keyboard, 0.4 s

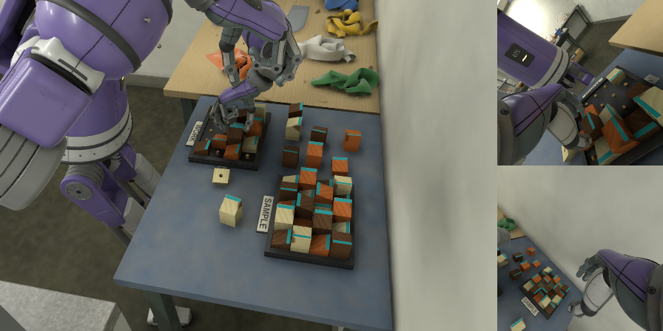R 11 320 505, 1 100 0, 100 -1 5, 51, tips 15 14 124, 24 80 126, 6 80 125, -10 40 66. L -40 647 786, -4 97 -22, 98 0 -20, 43, tips 15 -17 124, 24 -76 125, 6 -75 125, -10 -43 56. Base. Camera 730, -1 71 70, 100 1 0

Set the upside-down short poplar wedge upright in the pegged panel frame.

R> x1 L> a14 r16 s47 k3 q2 j1 z8 thumb 0 2 0 index 0 -2 0 middle 0 -2 0 ring 0 2 8
